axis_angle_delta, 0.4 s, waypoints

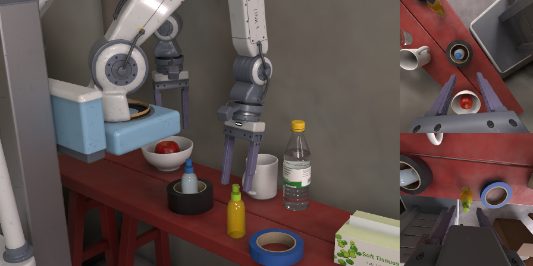R 456 -334 628, -25 0 -97, 0 -100 0, 50. L 500 -100 696, 0 0 -100, -84 54 0, 50. Camera -407 -1051 1134, 68 65 -33, 68 -73 -4

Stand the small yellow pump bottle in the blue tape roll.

right position: 0.1 0.0 -2.6
left position: 0.0 0.0 0.0
